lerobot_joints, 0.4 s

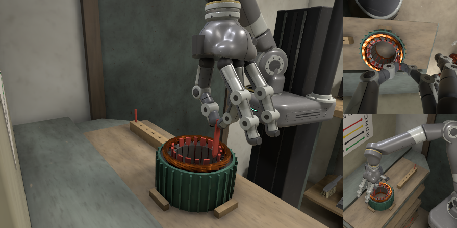R joints 15 32 69 100 -50 78 -66, 469 331 213, -2 9 -100, -24 97 9, 0, tips 0 -13 176, 30 94 176, 0 9 178, -30 100 174. Torso joints 735. Camera 713 689 363, -35 -88 -33, -93 36 3
{"j1.pos": 14.9, "j2.pos": 31.8, "j3.pos": 68.7, "j4.pos": 100.3, "j5.pos": -50.1, "j6.pos": 78.4, "j7.pos": -65.5, "grip.pos": 0, "thumb_x.pos": 0.0, "thumb_y.pos": -12.5, "thumb_z.pos": 175.7, "index_x.pos": 30.3, "index_y.pos": 94.3, "index_z.pos": 176.3, "middle_x.pos": 0.0, "middle_y.pos": 9.2, "middle_z.pos": 178.0, "ring_x.pos": -30.3, "ring_y.pos": 100.3, "ring_z.pos": 174.3, "t1.pos": 734.5}

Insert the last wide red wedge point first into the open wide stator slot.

{"j1.pos": 16.0, "j2.pos": 32.6, "j3.pos": 68.6, "j4.pos": 102.7, "j5.pos": -49.3, "j6.pos": 73.9, "j7.pos": -63.1, "grip.pos": 0, "thumb_x.pos": 0.0, "thumb_y.pos": -4.2, "thumb_z.pos": 172.5, "index_x.pos": 30.3, "index_y.pos": 94.4, "index_z.pos": 176.3, "middle_x.pos": 0.0, "middle_y.pos": -4.6, "middle_z.pos": 171.9, "ring_x.pos": -30.3, "ring_y.pos": 100.0, "ring_z.pos": 174.5, "t1.pos": 734.5}
